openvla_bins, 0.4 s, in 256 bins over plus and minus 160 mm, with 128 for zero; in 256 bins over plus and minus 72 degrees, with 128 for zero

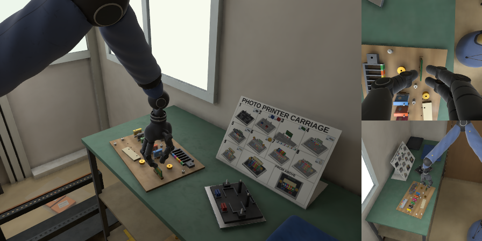R -92 159 1090, -5 90 44, -85 20 -50, 16, tips 0 -20 177, 15 19 178, -15 19 178. Base. Camera 736, -1 -88 -47

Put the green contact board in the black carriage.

128 140 134 129 128 127 27 128 128 128 128 128 128 128 128 128 128 128 128
